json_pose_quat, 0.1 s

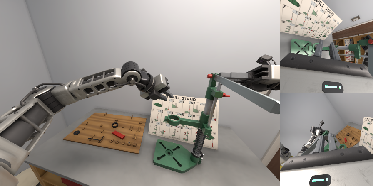R 565 -115 450, -6 100 0, 87 5 -49, 15. L 533 69 352, 64 -53 -55, -13 -79 60, 23. Base. Head 22 20. Camera 126 36 513, 87 36 -34, 38 -92 0
{"right": {"position": [0.565, -0.115, 0.450], "rotation": [0.622, -0.600, -0.372, -0.339], "gripper": 0.015}, "left": {"position": [0.533, 0.069, 0.352], "rotation": [0.322, 0.880, 0.052, 0.345], "gripper": 0.023}, "base": [0.000, 0.000, 0.000], "head": [0.391, 0.351]}

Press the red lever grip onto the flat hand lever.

{"right": {"position": [0.566, -0.115, 0.450], "gripper": 0.005}, "left": {"position": [0.534, 0.091, 0.332], "rotation": [0.266, 0.899, -0.004, 0.348]}}
